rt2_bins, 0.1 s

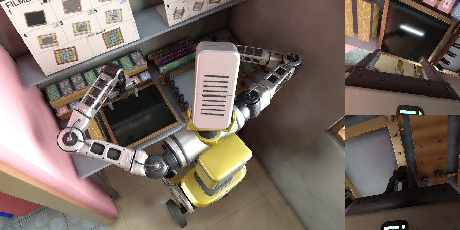R 373 -355 894, 17 -2 -99, -11 -99 0, 21. L 403 168 1053, 0 0 -100, 0 -100 0, 110. Base. Camera -214 311 2049, 39 -25 -89, -56 -83 -1

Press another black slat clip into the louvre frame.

0 129 128 125 128 128 128 254 128 128 128 128 128 128 0 128 128 128
